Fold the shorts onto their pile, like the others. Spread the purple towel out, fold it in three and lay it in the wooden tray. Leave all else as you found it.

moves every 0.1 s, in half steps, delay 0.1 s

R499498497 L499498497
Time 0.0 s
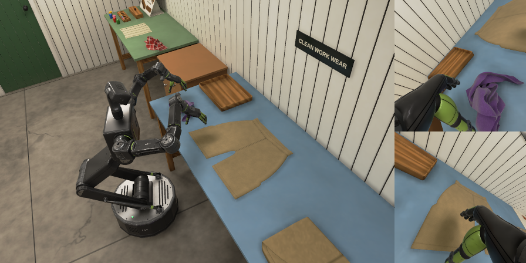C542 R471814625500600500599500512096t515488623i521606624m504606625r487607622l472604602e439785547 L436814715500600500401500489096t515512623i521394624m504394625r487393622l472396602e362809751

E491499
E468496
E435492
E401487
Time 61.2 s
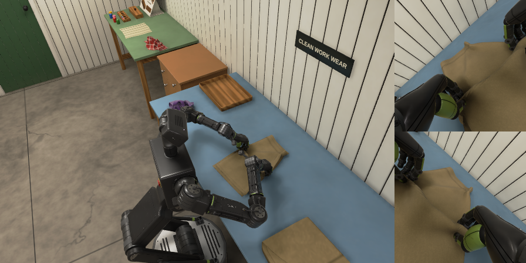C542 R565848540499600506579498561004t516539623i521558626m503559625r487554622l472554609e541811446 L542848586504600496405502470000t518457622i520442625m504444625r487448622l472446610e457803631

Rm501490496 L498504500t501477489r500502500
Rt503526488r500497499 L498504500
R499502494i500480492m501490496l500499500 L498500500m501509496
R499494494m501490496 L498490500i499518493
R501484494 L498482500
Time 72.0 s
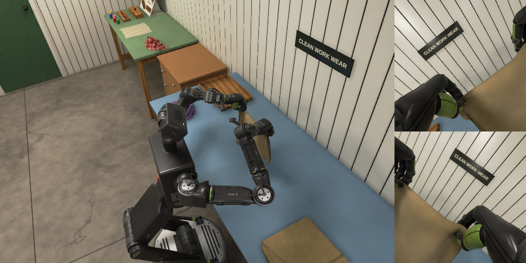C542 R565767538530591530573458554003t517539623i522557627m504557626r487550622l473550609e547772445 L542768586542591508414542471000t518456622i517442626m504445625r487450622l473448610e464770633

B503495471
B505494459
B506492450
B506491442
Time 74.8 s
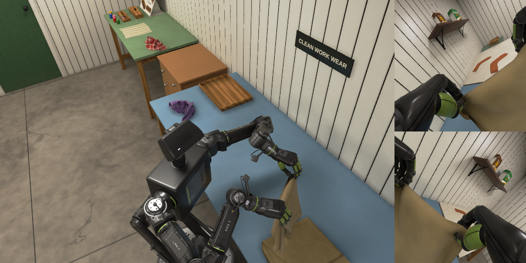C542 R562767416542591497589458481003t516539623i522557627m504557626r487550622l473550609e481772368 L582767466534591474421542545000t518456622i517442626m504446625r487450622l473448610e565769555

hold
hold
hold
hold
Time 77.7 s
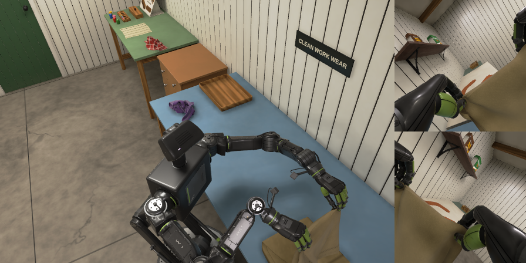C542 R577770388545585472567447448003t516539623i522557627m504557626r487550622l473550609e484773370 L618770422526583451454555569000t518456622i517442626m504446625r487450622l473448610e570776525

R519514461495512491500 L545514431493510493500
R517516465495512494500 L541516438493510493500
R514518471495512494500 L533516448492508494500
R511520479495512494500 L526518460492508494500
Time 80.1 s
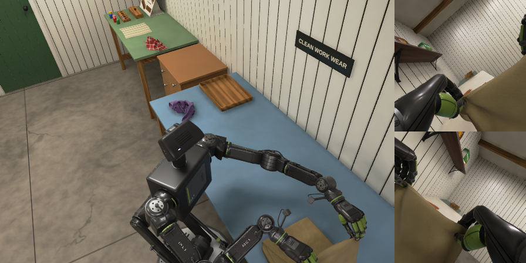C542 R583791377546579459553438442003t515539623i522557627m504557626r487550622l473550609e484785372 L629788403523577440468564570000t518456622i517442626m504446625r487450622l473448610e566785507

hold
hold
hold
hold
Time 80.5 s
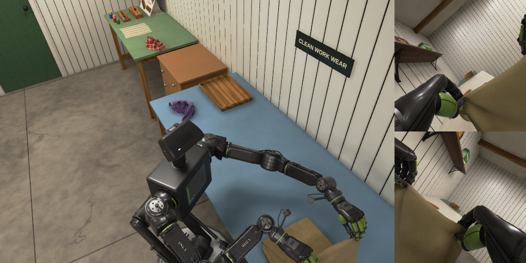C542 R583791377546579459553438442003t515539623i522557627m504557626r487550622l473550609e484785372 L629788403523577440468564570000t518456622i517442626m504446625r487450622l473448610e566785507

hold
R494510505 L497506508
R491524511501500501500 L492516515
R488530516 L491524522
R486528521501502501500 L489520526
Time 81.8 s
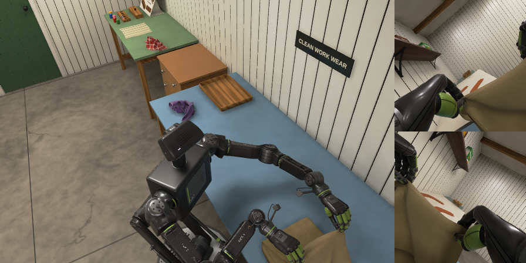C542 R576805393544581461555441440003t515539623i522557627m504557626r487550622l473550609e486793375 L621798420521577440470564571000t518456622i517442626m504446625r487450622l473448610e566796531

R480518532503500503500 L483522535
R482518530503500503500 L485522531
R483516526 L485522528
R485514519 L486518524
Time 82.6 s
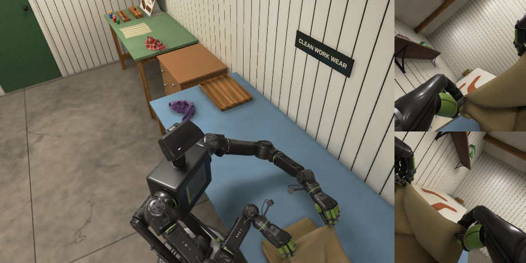C542 R571810402543583463556444439003t515539623i522557627m504557626r487550622l473550609e487797378 L617806429521577440470564571000t518456622i517442626m504446625r487450622l473448610e563800540

hold
R491504511501500501500 L492498512
R485510519 L486504524499500499500
R482516528503498503500 L483508532
R480518529503498503500 L482508536
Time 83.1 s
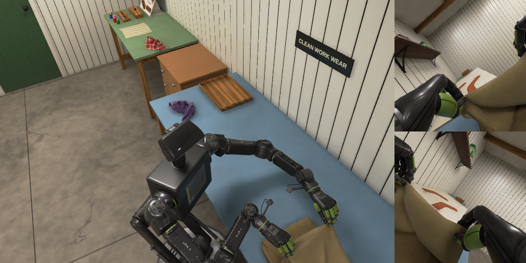C542 R570812405542583464557445439003t515539623i522557627m504557626r487550622l473550609e487798380 L615808432521577439470564570000t518456622i517442626m504446625r487450622l473448610e562801545

R480520529503498503500e504508507 L480510537500502500500
R480522532504498504500 L480514537
R479524533504496504500 L480518540
R477524534504496504500 L480520540
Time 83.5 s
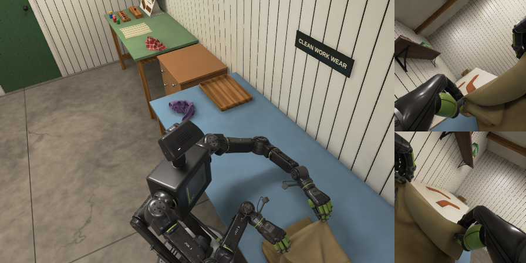C542 R567817411541585467559448439003t515539623i522557627m504557626r487550622l473550609e488801382 L611811440521577439470564571000t519456622i517442626m504446625r487450622l473448610e559802553

R477526534504498504500 L480522540
R477526534503498503500 L480522540500502500500
R477528534503496503500 L480526540
R477528534503496503500 L479528539
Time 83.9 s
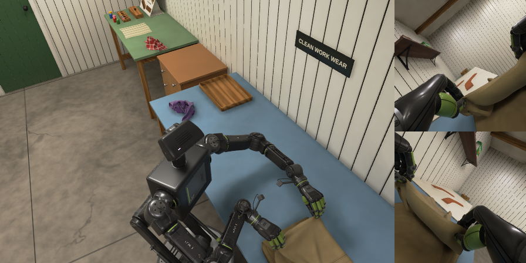C542 R563823419540586469561450439003t515539623i522557627m504557626r487550622l473550609e489805385 L607817448520577439471564571000t519456622i517442626m504446625r487450622l473448610e554802562

R477528534503498503500 L480530537
R479528533503498503500e504514516 L482532533
R480528529503498503500 L486534526
R482528525503496503500 L489534521
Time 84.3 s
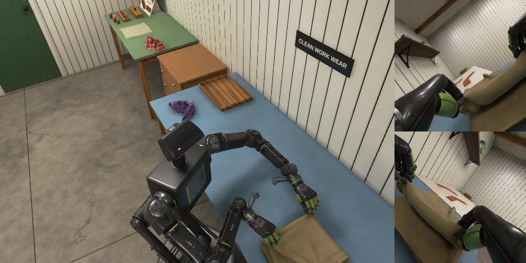C542 R560829426539587471563452439003t515539623i522557627m504557626r487550622l473550609e489809388 L603825455520577439471564571000t519456622i517442626m504446625r487450622l473448610e550803568

R485528522m501489496 L491534517
R488526519503498503500 L492534512
R488526516503498503500l500499500 L494532508
R490522512t503529486i498478491r501497499 L494530505
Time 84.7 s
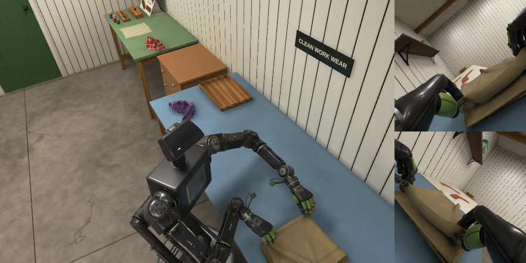C542 R557835430538589473565454440003t516538624i522557627m504556626r487550622l473550609e488812391 L602832458520576439471564571000t519456622i517442626m504446625r487450622l473448610e546808569

R491512508501498501500 L494518503
Rm501490495
Rm501490495
hold
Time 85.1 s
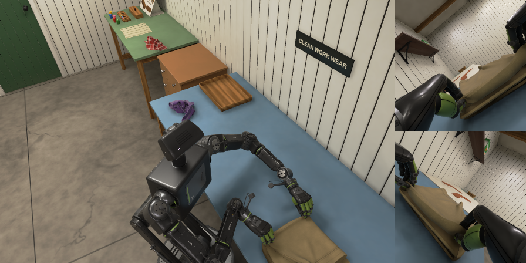C542 R557837431538589474566454440003t515538624i516557626m504555626r488549622l472550609e488813391 L601836459520576439471564571000t519456622i517442626m504446625r487450622l473448610e545810569

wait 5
Ri504480492r500499500 L500498500503500500500t500478489
R496500501503498503500t503519492i504487495m500497497r499505501l498506501 L500498500504500502500t499488494i503512495m500502498r500494501l498494501
R496500501504498504500t500498499i502506500m500509499r500512500l497516502 L499498499504500502500t497508501i503497499m500493500r500486501l497485501
R496500501504498504500t498483500i499515499m500512499r500522500l500521501 L497498500504500502500t496523502i503486499m500482500r500478500l499481500
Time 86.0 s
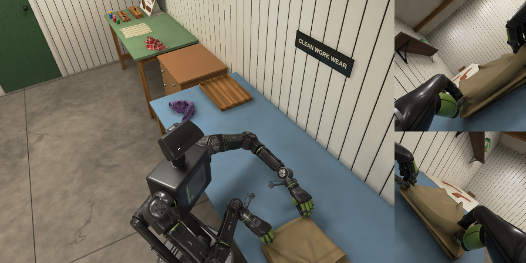C542 R557837431537589475567456440004t517538624i522558627m504557626r487552623l471553610e488813391 L602836459520578440471563572000t519456622i518441626m504444625r487446622l472445610e546808569

R496498501504498504500t498480501i500515499m500516500r501517500l502518499 L497500500507500502500t496525502i502484500m500483500r500484499l501483499
R497498500504498504500t499483501i500512498r501508499 L497498497507500502500t498519501i502487500m500487500r500490499e514478501
R497498500504498504500t500494500i500505499m500506500r500505499l501506499 L497498497506500503500t500507500i501495500m500495500r500496499l501495499
Rt500499500i500501500 L497498500506500503500t500501500i500499500m500499500
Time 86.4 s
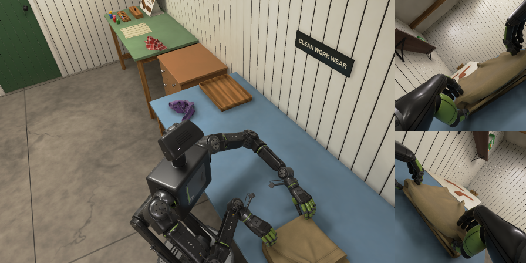C542 R556838432534591478569460440040t515519624i521574625m504574625r488570622l472574610e487813390 L602837459519581444470559575041t515481624i521426625m504426625r487427622l472425610e549805569

R499496501503500503500t500501500 L497498500504500502500r500499500
R500498500503500503500 L497498497504500502500
R499498499r500501500
Lt500499500i500501500
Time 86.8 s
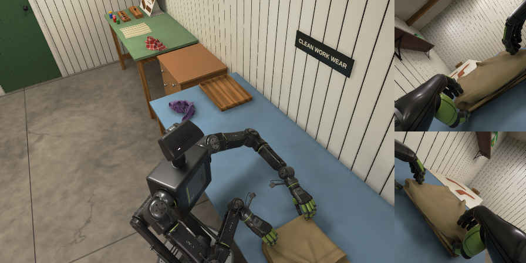C542 R556838432532593480570462439040t515519624i521574625m504574625r487574622l472576609e487813390 L602837459517583446469556577041t515481624i521425625m504426625r487425622l472424609e550803569

hold
hold
R497498500
hold
L496496498
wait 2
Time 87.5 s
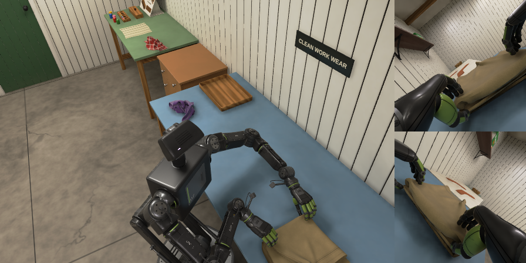C542 R556838432532593480570462439040t515519624i521574625m504574625r487575622l472576609e487813390 L602837459517583446469556577039t515480624i521426625m504426625r487425622l472424609e550803569

hold
R491498511503496503500e504494502 L493496510503500500500
R486498521504494504500 L485496519507498502500
R483496529504494507500 L483496526508498503500
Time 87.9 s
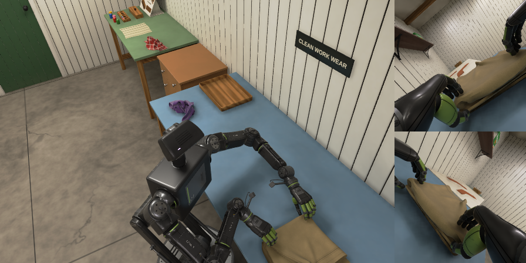C542 R555838434531593482572465441040t515519624i521574625m504574625r487575622l472576609e488813390 L601837461517584449468554578039t515480624i521426625m504426625r487425622l472424609e549801571

R482496530504494507500 L483496526508498503500
R483494532507492507500 L482496528511498503500
R483496529507492507500 L481496526513498505500
R485494525505492509500 L483496523511498506500
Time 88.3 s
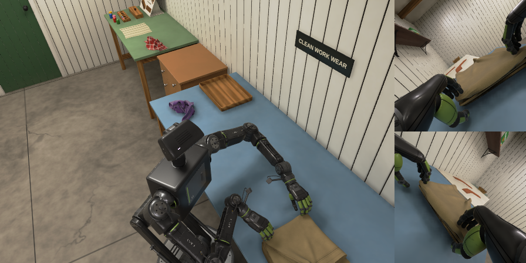C542 R552837441526596487577471443040t515519624i521574625m504574625r487575622l472576609e489814393 L597837467515588455465547581039t515480624i521426625m504426625r487425622l472424609e548796575

R486492521505490509500 L485496522511498506500
R489488518507488507500 L488490519511496503500
R491484517505486506500 L488484516511496503500
R495476515503486506500 L491476517510494505500
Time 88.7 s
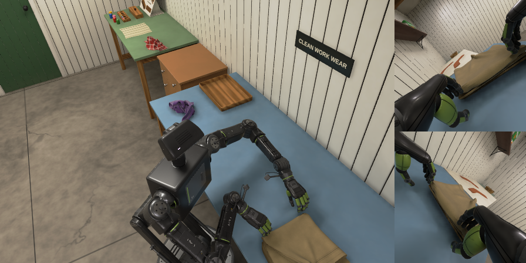C542 R550835445521597493583478449040t515519624i521574625m504574625r487575622l472576609e489814394 L595836472513592463462539584039t515480624i521426625m504426625r487425622l472424609e547793578

R497470514503488506500e516480499 L492468515510494505500
R498464513504488504500 L494462514508494503500
R500460511501488504500 L495458513508494503500
R501458510501490504500 L495456510507494505500
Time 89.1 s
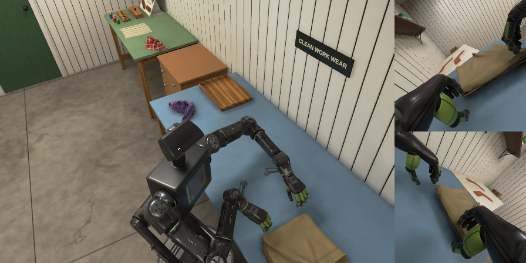C542 R550828449518598497588482457040t515519624i521574625m504574625r487575622l472576609e492810394 L594829476512595470457532584039t515480624i521426625m504426625r487425622l472424609e546789580

R502460509503490506500e517466495 L497456508507496505500
R504462504503490503500e518452487 L498460504507496505500
R503466503503492503500e516450485 L500464503506496503500
R500480500e510470491 L497478500504498502500
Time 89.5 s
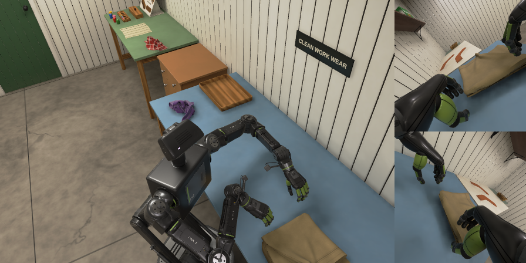C542 R551821450515599500592486463040t515519624i521574625m504574625r487575622l472576609e496801392 L594821477509596475453527584039t515480624i521426625m504426625r487425622l472424609e548786579

hold
R497498500 L497498500
hold
R496496496500498500500t500494500i500506500m500506500r500506500l500507500 Lt500507500i500493500m500493500r500493500l500493500
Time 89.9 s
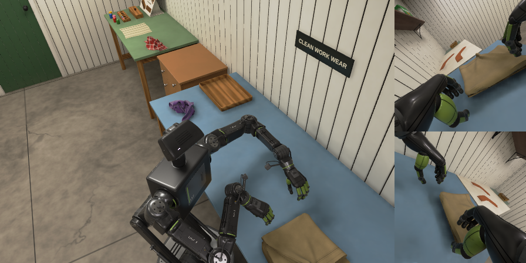C542 R551820450515599500592486463040t515519624i521574625m504574625r487575622l472576609e496800391 L594820478509597476453526584039t515480624i521426625m504426625r487425622l472424609e548786579

R491492478499492501500t500491500i500509500m500509500r500509500l500509500e488482473 L500492503503500500500t500509500i500491500m500491500r500491500l500491500
R485486460498484504500m500507500e475464447 L503484506507500502500
R480482445500478506500t500496500e459466432 L504478507510500505500
R477478437500476506500 L505478509511500506500
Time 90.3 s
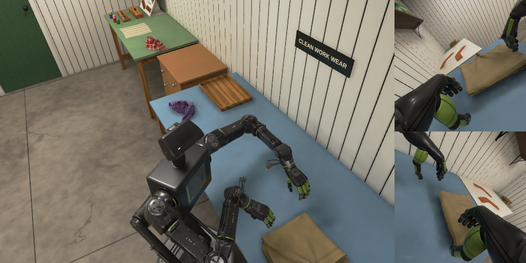C542 R548818443512599500596489473057t515511624i521583625m504583625r487583622l472585609e491794381 L595817479508598480452521585057t515489624i521418625m504417625r487417622l472415609e549786578

R476476432498474507500 L507476510513500505500
R475476428498472507500 L508474512513498505500
R475476428498472507500 L507474513513498505500
R475476428498472507500e430488450 L505476512513500505500
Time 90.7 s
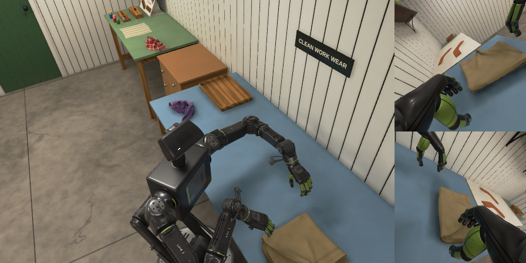C542 R543813428507600501600493493057t515510624i521583625m504583625r487584622l472585609e477791368 L597813482504599489451512586057t515489624i521417625m504417625r487417622l472415609e552785575

R474478431498474507500e434490461 L507476510513500505500
R477480434498476507500 L507476510511500503500
R481480441498478507500 L505478509511500503500
R482484454498480504500 L502484509508500503500
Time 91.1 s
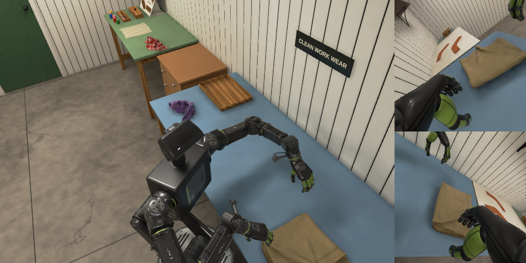C542 R538809414501600501599499511057t515510624i521583625m504583625r487584622l472585609e464788360 L599808485501600498451502587057t515489624i521417625m504417625r487417622l472415609e554784572

R488490473 L500488506504500502500
R493496490 L499494501
R497498500499500501500
hold
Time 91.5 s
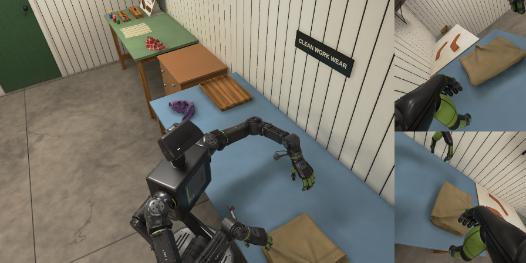C542 R537808411500600500599500516057t515510624i521583625m504583625r487584622l472585609e461787359 L599807485500600500451500587057t515489624i521417625m504417625r487417622l472415609e555783571

R499498499500500500500
hold
R497498500
B498502501
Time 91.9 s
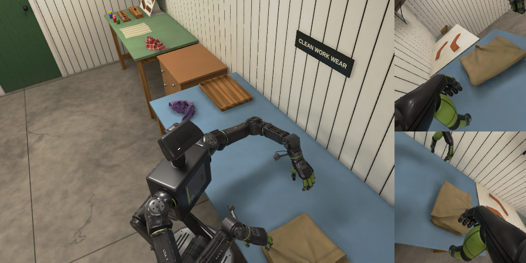C542 R537807411500600500599500516057t515510624i521583625m504583625r487584622l472585609e461787359 L599807485500600500451500587057t515489624i521417625m504417625r487417622l472415609e555783571

B494505503
B490509506
B486513509
B482516511
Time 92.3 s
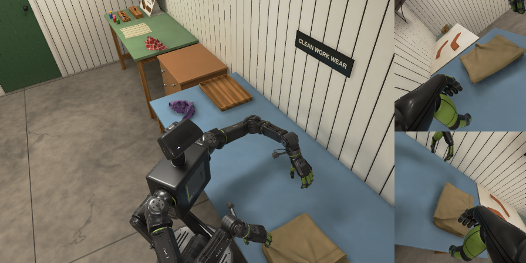C542 R536808417500600500598500518057t515510624i521583625m504583625r487584622l472585609e461787364 L597807492500600500450500586057t515489624i521417625m504417625r487417622l472415609e552783578

B478520512
B474523515
B470526517
B466529519
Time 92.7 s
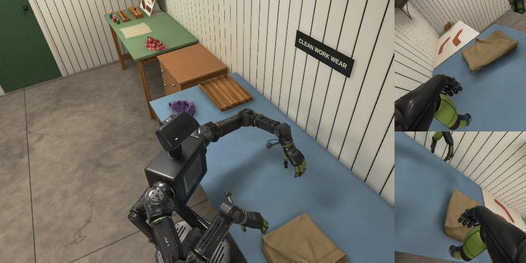C542 R535808434500600500597500522057t515510624i521583625m504583625r487584622l472585609e462787378 L592807512500600500446500584057t515489624i521417625m504417625r487417622l472415609e543783596

B464532521
B460535523
B457537524
B454539526
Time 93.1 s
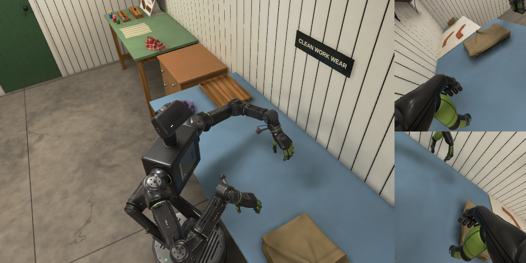C542 R531808461500600500596500529057t515510624i521583625m504583625r487584622l472585609e462787400 L583807543500600500441500580057t515489624i521417625m504417625r487417622l472415609e528783623

B452541528
B451543528
B448545529
B447546530
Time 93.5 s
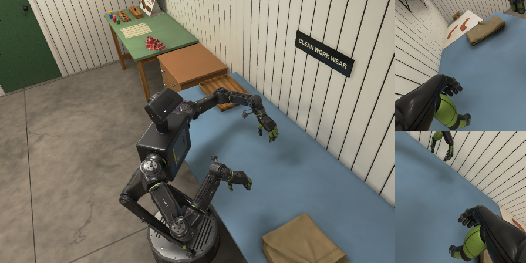C542 R523808494500600500593500537057t515510624i521583625m504583625r487584622l472585609e459787428 L568807580500600500434500575057t515489624i521417625m504417625r487417622l472415609e507783655

B445547532
B444548532
B443549532
B443549532
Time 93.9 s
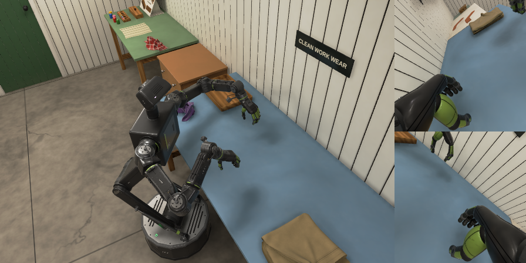C542 R511808531500600500589500545057t515510624i521583625m504583625r487584622l472585609e454787458 L548807621500600500427500568057t515489624i521417625m504417625r487417622l472415609e480783689

B443548533
B443548533
B444548532
B445547531
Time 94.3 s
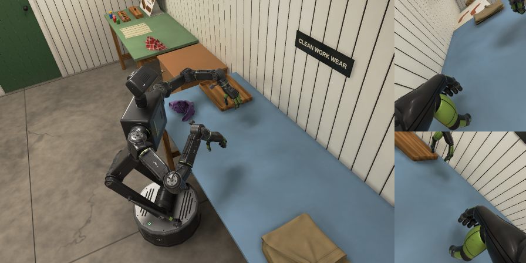C542 R495807567500600500584500554057t515510624i521583625m504583625r487584622l472585609e446787488 L523807660500600500421500561057t515489624i521417625m504417625r487417622l472415609e449783721

B446547531
B447545530
B449543528
B451542527
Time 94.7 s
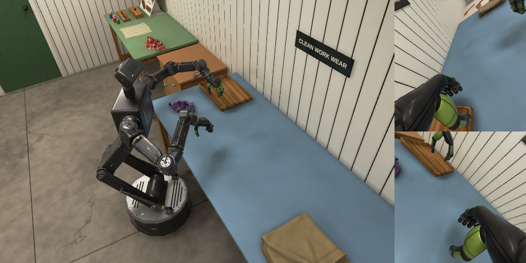C542 R477807598500600500579500561057t515510624i521583625m504583625r487584622l472585609e435787516 L497807693500600500416501554057t515489624i521417625m504417625r487417622l472415609e417783748

B454540526
B457538525
B460535524
B463532522
